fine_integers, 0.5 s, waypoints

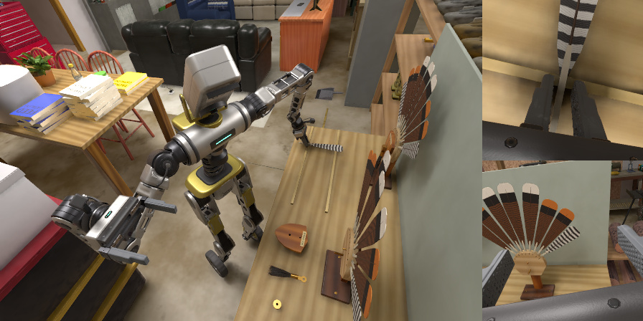R 367 -360 588, 83 55 -7, 56 -82 11, 110. L 83 602 24, 38 20 -90, 47 -88 0, 20. Base. Camera 686 -357 1015, -57 42 -71, 67 73 -10
36679,-36013,58795,-19608,-7144,-18900,11000,8332,60177,2423,-28746,-7222,-6499,1976,0,0,0

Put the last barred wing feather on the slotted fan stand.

36680,-36012,58792,-19608,-7143,-18899,11000,8325,60178,2455,-28748,-7228,-6498,0,-21,2,0
